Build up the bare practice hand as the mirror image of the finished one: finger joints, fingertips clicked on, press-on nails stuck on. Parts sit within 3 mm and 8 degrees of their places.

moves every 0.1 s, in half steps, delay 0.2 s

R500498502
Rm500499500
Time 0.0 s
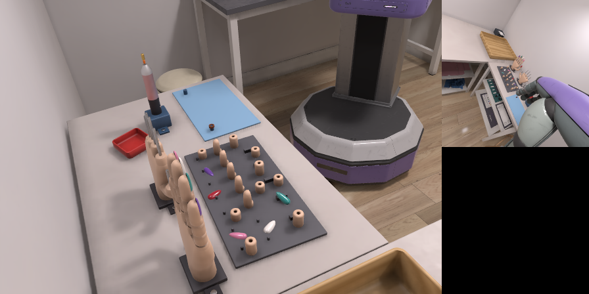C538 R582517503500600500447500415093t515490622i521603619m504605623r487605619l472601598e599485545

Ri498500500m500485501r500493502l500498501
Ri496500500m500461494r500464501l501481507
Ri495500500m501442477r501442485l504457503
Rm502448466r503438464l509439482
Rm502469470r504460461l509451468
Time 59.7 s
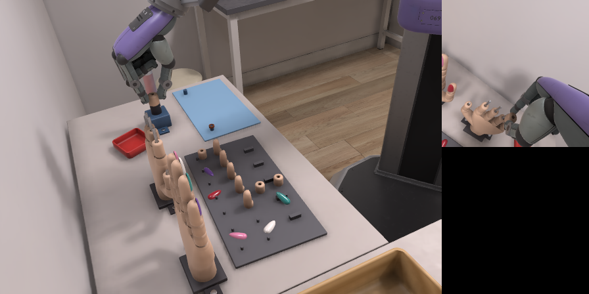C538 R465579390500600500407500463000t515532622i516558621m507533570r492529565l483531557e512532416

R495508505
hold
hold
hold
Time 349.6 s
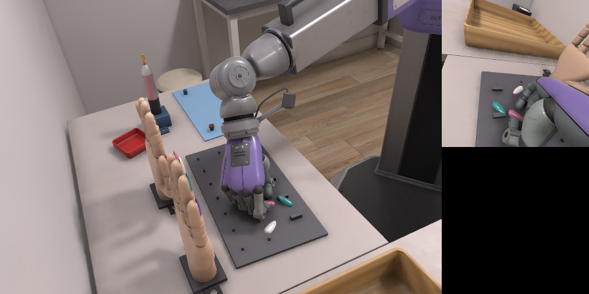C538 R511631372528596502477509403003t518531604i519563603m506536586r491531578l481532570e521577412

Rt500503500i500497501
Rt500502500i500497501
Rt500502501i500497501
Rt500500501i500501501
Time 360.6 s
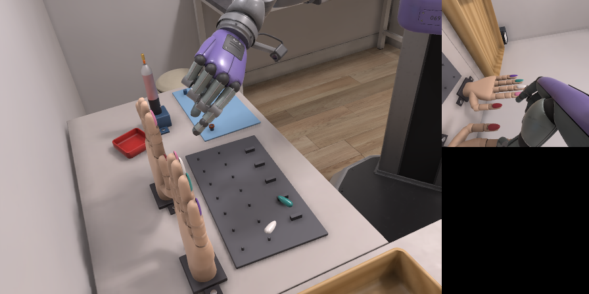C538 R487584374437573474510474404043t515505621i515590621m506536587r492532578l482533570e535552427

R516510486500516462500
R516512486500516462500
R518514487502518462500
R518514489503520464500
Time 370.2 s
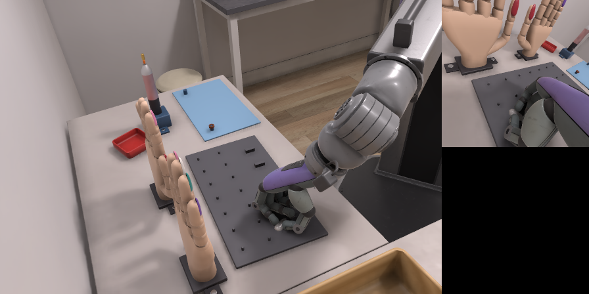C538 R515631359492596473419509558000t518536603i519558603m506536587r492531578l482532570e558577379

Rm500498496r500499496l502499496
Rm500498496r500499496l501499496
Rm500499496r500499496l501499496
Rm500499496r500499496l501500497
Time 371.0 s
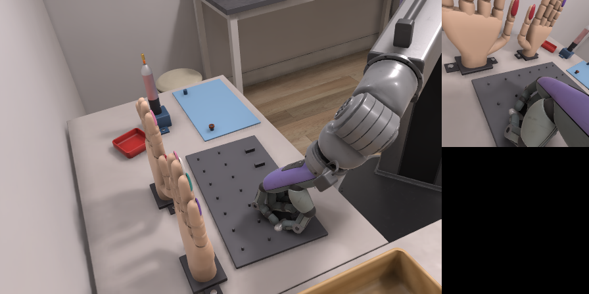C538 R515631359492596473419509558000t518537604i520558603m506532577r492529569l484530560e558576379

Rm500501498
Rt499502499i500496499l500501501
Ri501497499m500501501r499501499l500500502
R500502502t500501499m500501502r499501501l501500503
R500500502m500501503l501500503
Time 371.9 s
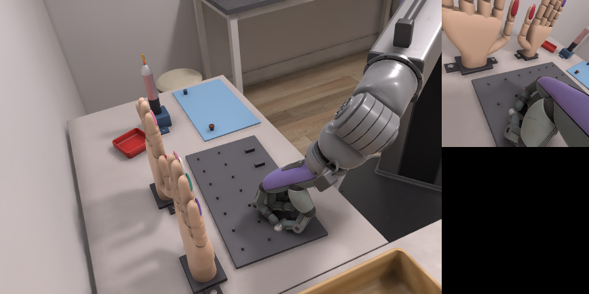C538 R515631359492596473419509558000t518537604i520558603m507533575r492529568l483531560e558576379

R500496502l501501502
R500494502r499500500
R500494502
R500492502
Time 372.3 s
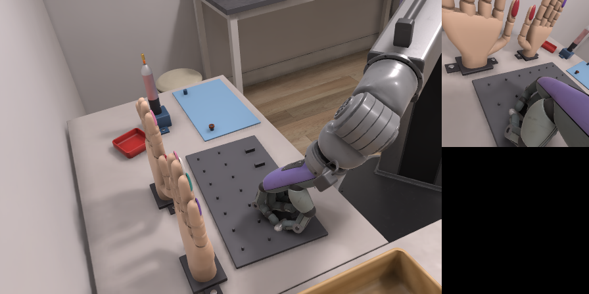C538 R515631358492596474419509558000t518537604i519558604m507533577r492529569l483531562e558576378

R502488502
R502484502
R500488502
hold
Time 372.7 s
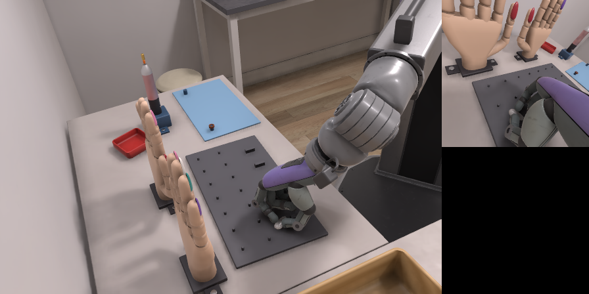C538 R515629359492596474419509558000t518537604i519558604m507533577r491529570l483531562e558575379

hold
hold
R500492502502496502500
R498484502505492505500
R494478501511486508500
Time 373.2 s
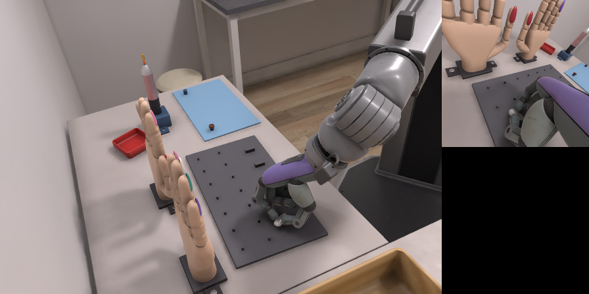C538 R515628359492596474419509558000t518537604i519558604m507533577r491529570l483531562e558574379

R488476502516482513500
R483474504520478515500
R479472507522474517500
R479472507524472518500
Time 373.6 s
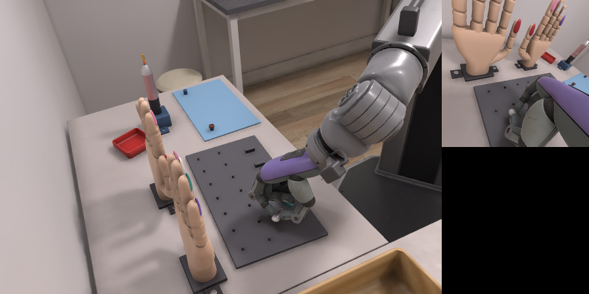C538 R513625359489597480414501551000t518537604i519558604m507533577r491529570l483531562e559572378

R478474509524472518500
R476474509524472518500
R476476509522472517500
R478476511522472517500
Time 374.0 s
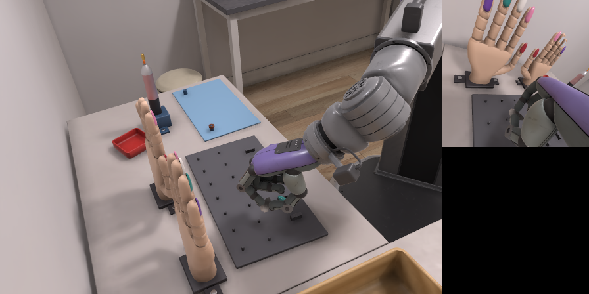C538 R509619360480598493407483532000t518537604i519558604m507533577r491529570l483531562e560571379

R478476511524472518500
R478476511524472518500
R478476513524472518500
R478476513522472517500
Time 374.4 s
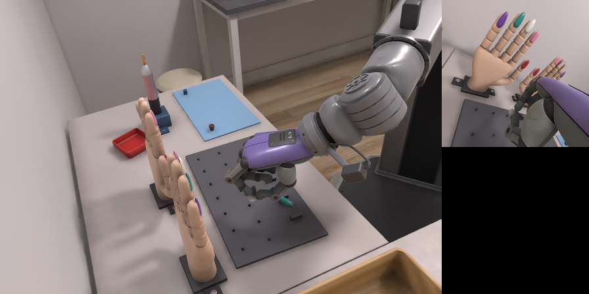C538 R504614362469595504405469509000t518537604i519558604m507533577r491529570l483531562e561571382

R478476513522472517500
R480476513522472517500
R480476515524472518500
R479476517524474518500
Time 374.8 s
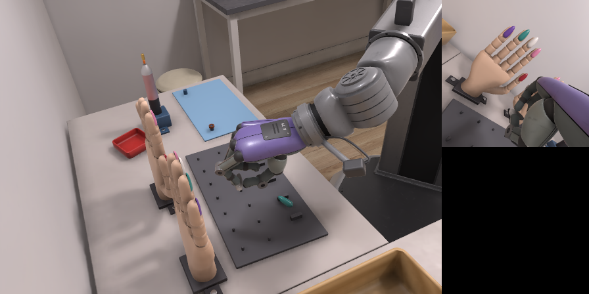C538 R498610365456589511411458485000t518537604i519558604m507533577r491529570l483531562e560571387

R479478517522472517500
R479478517522472517500
R481478517522472517500
R481476517524472518500
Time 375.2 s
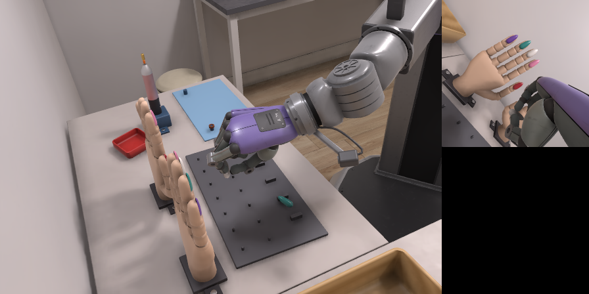C538 R494605368443581516422452460000t518537604i519558604m507533577r491529570l483531562e559571393

R481476519524472518500
R481478519522472517500
R481478519522472517500
R481478519524472518500
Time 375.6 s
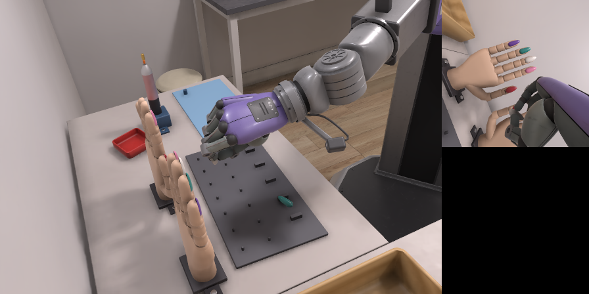C538 R489600371430570516438452438000t518537604i519558604m507533577r491529570l483531562e557571401

R481476521524472518500
R481476521522472517500
R480476523522472517500
R480478523524472518500
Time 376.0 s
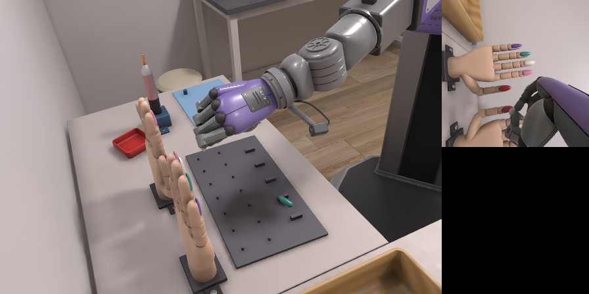C538 R485595374420558512458458420000t518537604i519558604m507533577r491529570l483531562e554570410

R483476522522472517500
R485478518516478515500
R488484514514482512500
R488488512513484508500
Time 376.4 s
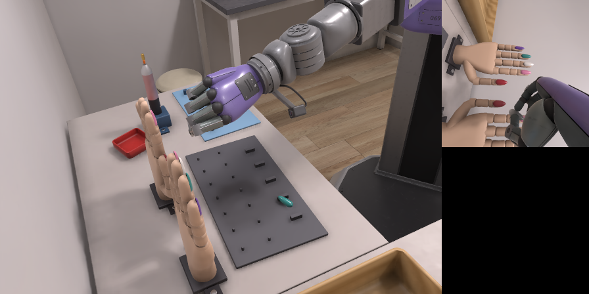C538 R481590378412547503480467408000t518537604i519558604m507533577r491529570l483531562e549568419

R488486514515484508500
R485482516519480511500
R481480519522476515500
R475478518522472517500
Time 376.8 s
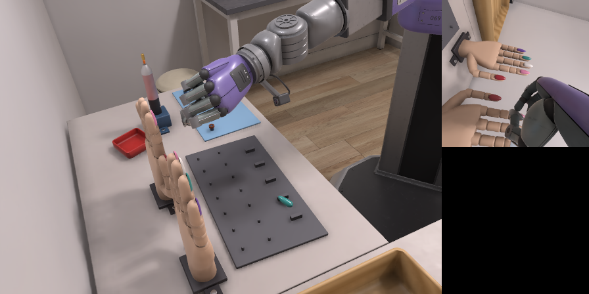C538 R478587381408540496494476403000t518537604i519558604m507533577r491529570l483531562e545567424

R473480516522472515500
R472486510520476515500
R473492504516480513500
R474496498511486508500
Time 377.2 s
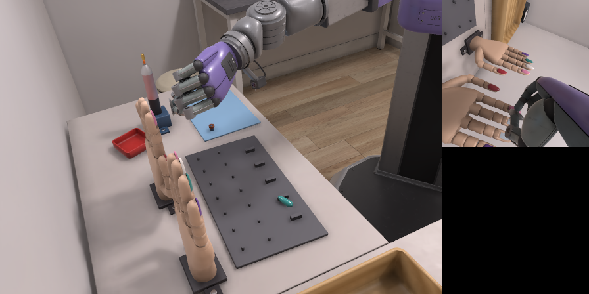C538 R473583384406531485513492401000t518537604i519558604m507533577r491529570l483531562e537563431

R479498495
R488498496502498502500
hold
R502498502500500500500
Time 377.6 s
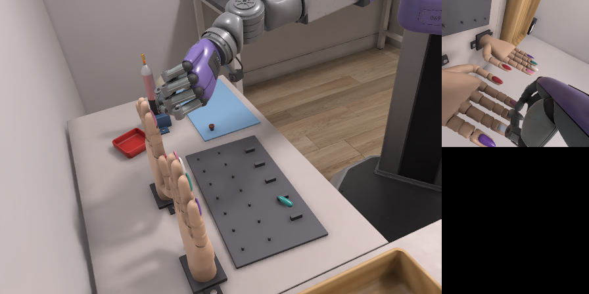C538 R468582383406526477524502403000t518537604i519558604m507533577r491529570l483531562e530562432

hold
hold
R496498499
R492496497
R490496497
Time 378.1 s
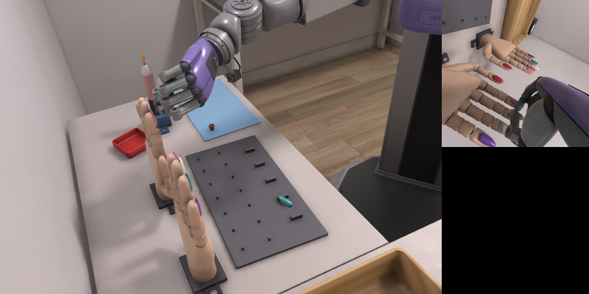C538 R467582383406526477524502403000t518537604i519558604m507533577r491529570l483531562e529562432

R492498497500498502500
R494500499
R496500499500500500500
R496498499
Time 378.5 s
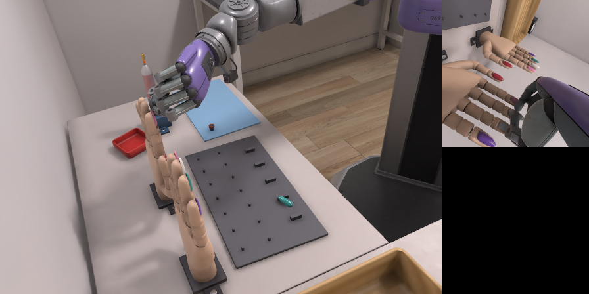C538 R466582382406526477524502403000t518537604i519558604m507533577r491529570l483531562e527562432

hold
hold
hold
hold
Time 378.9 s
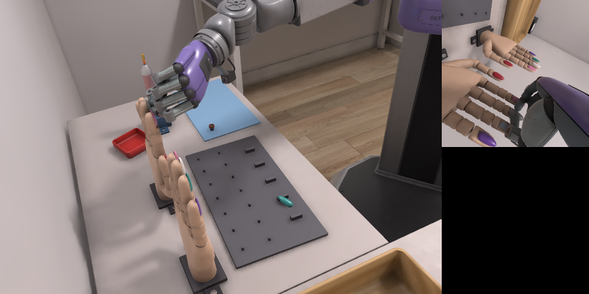C538 R465582382406526477525502403000t518536604i519558603m507533577r491529570l483531562e527562431

hold
R502498502
R504498503
R504498503
R504498503t500501500i501497498m500500501
Rt500502500i500498500
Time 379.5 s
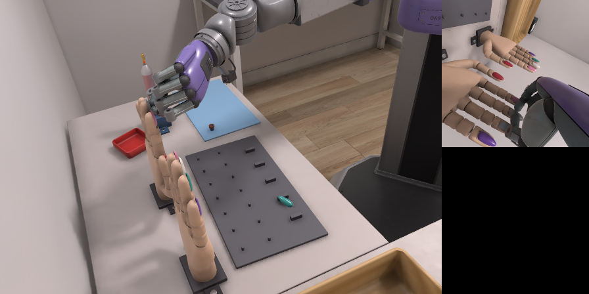C538 R465582382406526477525502403000t517537603i519557603m507533577r491529570l483531562e527562432

hold
R502500500t500500501i499501501m500502505r500501504l500501505
Rt500502501i500498500m500503509r500502508l500501508
R502498500t500504501
Rt500501499i500498499m500501503r500501502l500501504
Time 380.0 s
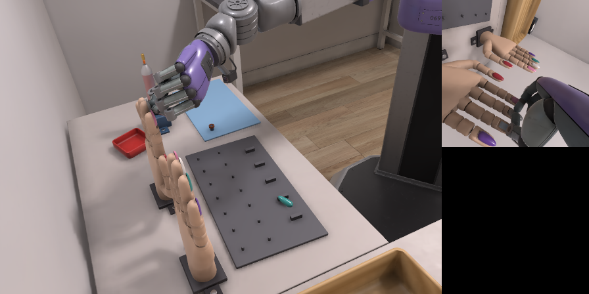C538 R466582382406526477524502403000t517539603i520555603m507533579r491530571l482531563e527562432

Rt500501498i500499499m500499497r500499497l501500499
R500500500t500502498i500498499m500499497r500499497l501499497
Rt500501499i500500499r500499497l501500498
R502498502t500497501i499505501m500500501r499500500l500500501
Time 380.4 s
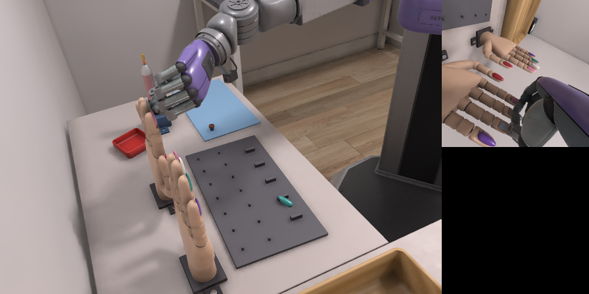C538 R466582382406526477525502403000t517540603i520553602m507535584r492531576l482532569e528562432

Rt500494502i498509502m499501503r500501502l500501502
R504498503t500495501i499504502
R510494503t500498500i499503501l500501502
R517490507t500497499i499504501m500501501r500500501l500501502
R523482508t500494501i499507501
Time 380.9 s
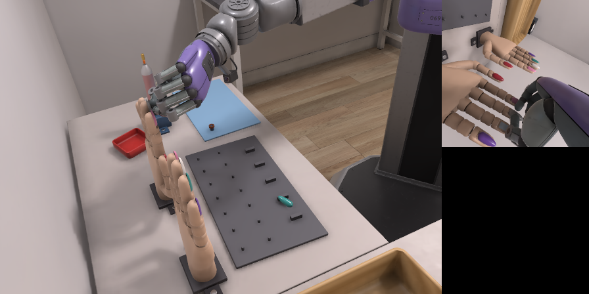C538 R466582383406526477525502403000t517536605i519559604m506536586r491531577l482532569e528562432

R525476510
R519480507t500496500
hold
R502496500
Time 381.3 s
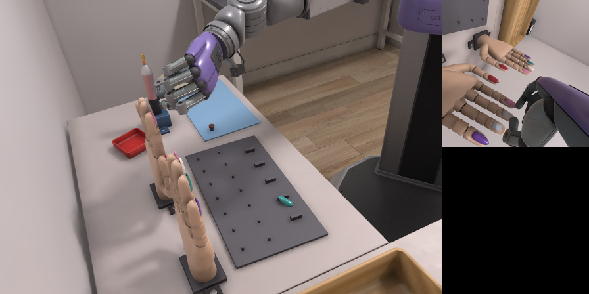C538 R470579384406526477524502403005t517531605i518565605m506537587r492531578l482533570e532559433

hold
hold
R510496503496502499500t500498500i500503500
R518496505492506499500t500494501i499506501
R530498502486512498500t499491502i498509501
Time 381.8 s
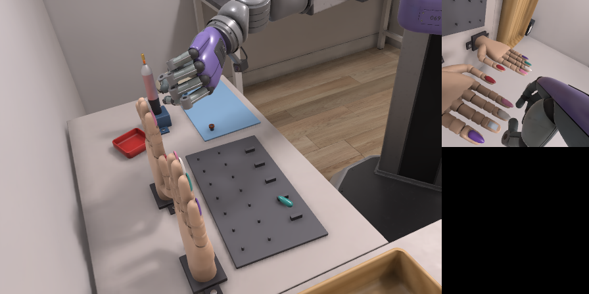C538 R471578384406526477524502403007t517529604i518566605m506537587r492531578l482533570e533558434

R538504500481516495500t499490502i499511500
R549514497477520491500t498489504i498511504
R551520498478524487500t498489508i498511509
R554524494478526483500t499488513i499511514
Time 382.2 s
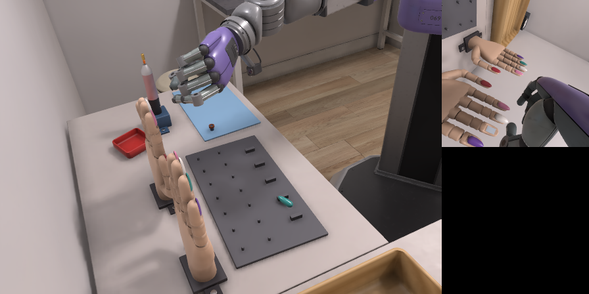C538 R476578385405526481517493402020t517521606i517575606m506537587r492531578l482533570e540560433

R554526494479526481500t501491511i500508511
R552528494481526477500t500495507
R550528493483526475500i500501502
R548528493486524474500
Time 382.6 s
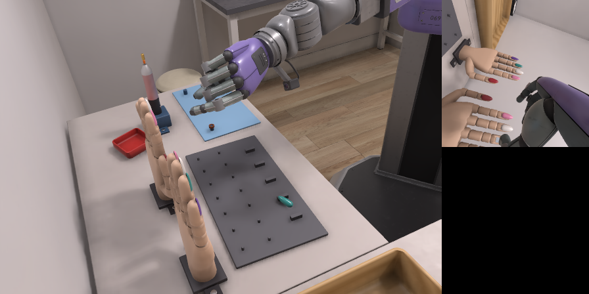C538 R487583384407535493498476403041t516507618i515589619m506537587r492531578l482533570e554565429

R548528493488522470500
R546530491491520468500
R544530490493520467500
R542528492495518467500
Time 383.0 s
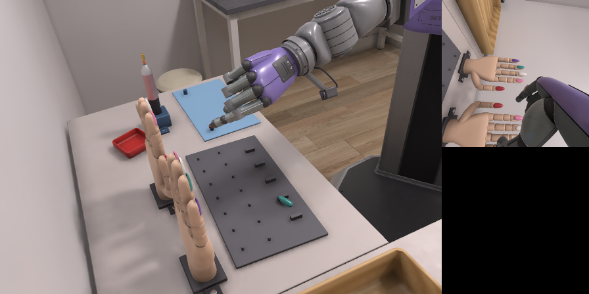C538 R497589383415552504476469408043t515506621i515590621m506537587r492531578l482533570e564565424

R539526494495516465500
R535526493495514463500
R535526493495514463500
R533528495497512463500
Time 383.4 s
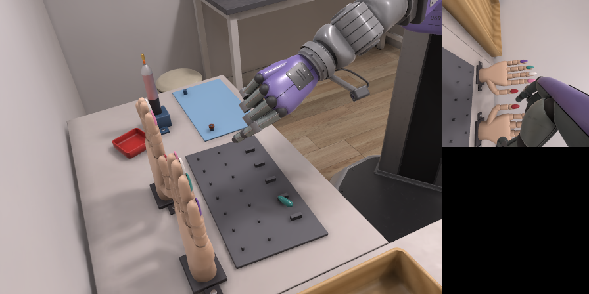C538 R506596382430570512458473414043t515505621i515590621m506537587r492531578l482533570e569562419

R531528495498510461500
R529526494498508461500
R529526496498506459500
R527528496498506461500
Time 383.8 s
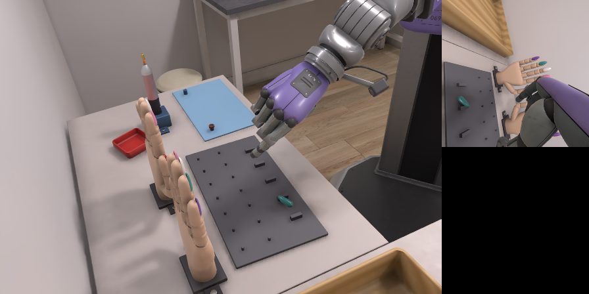C538 R514603380452586515445484418043t515505621i515590621m506537587r492531578l482533570e568559415

R525528496498504461500
R523528497498502459500
R519528497498502459500
R514526498497502465500
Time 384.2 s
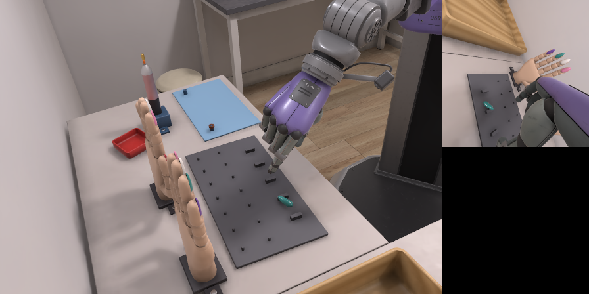C538 R521609379478596516439499421043t515505621i515590621m506537587r492531578l482533570e564558413

R512522498499500469500
R508518501497500477500
R502514500498500484500
hold
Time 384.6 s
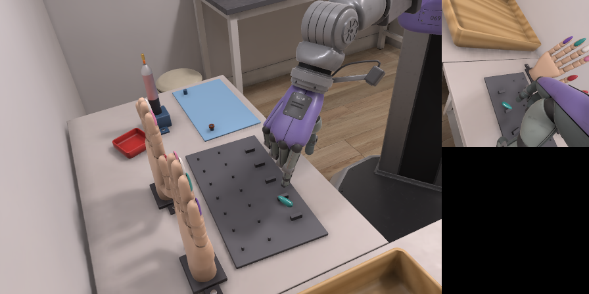C538 R525615378503599515440513421043t515505621i515590621m506537587r492531578l482533570e556559412

hold
hold
R500508502
R500520502500502500500
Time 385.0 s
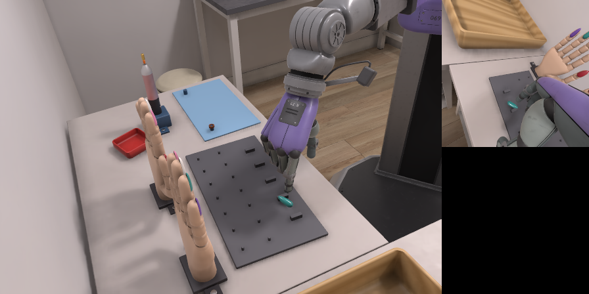C538 R526617378510598514441517421043t515505621i515590621m506537587r492531578l482533570e553560412

R500526502
R500524500
R500518500
R500514500
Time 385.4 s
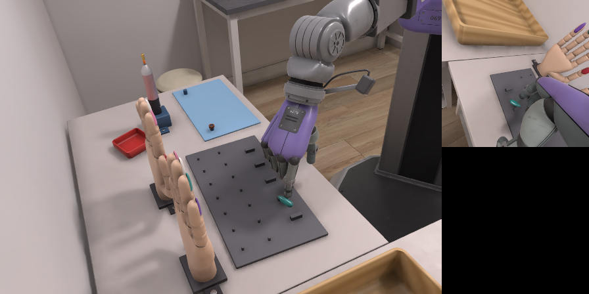C538 R526621378510598514441517421043t515505621i515590621m506537587r492531578l482533570e553563412

R500508502
R502506502
R502504498
R501504492
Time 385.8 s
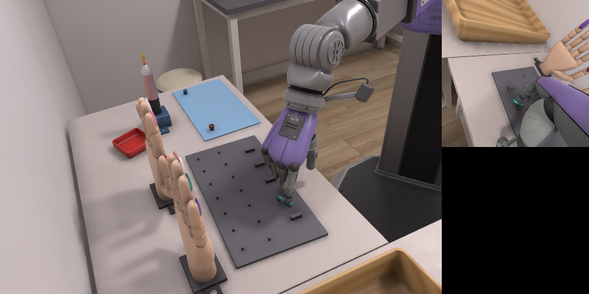C538 R526624378510598514441517421043t515505621i515590621m506537587r492531578l482533570e553566412

R496504487
R492504485
R489502482
R489500482
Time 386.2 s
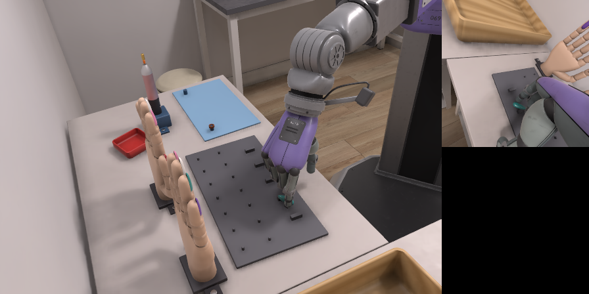C538 R525625376510598514441517421043t515505621i515590621m506537587r492531578l482533570e553567410

R489498482
R488498484
R488498484
R488498484
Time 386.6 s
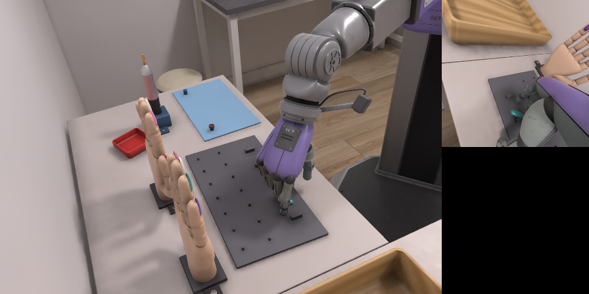C538 R523625372510598514441517421043t515505621i515590621m506537587r492531578l482533570e550567407

R490498486
R493498491
R497498495
hold
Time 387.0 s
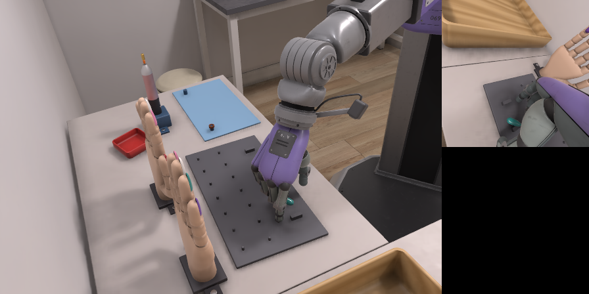C538 R521625369510598514441517421043t515505621i515590621m506537587r492531578l482533570e548567403

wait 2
R502488502
R501476504
R506468513
R513466524
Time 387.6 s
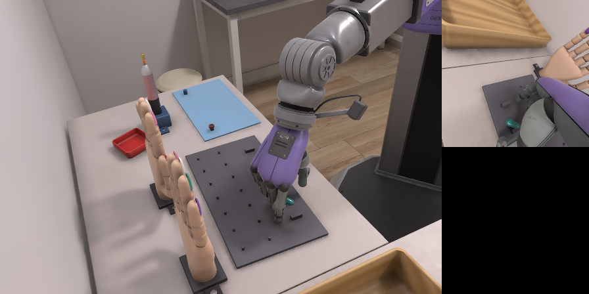C538 R520624369510598514441517421043t515505621i515590621m506537587r492531578l482533570e547566403

R521470537
R524476544
R522488540
R516498527
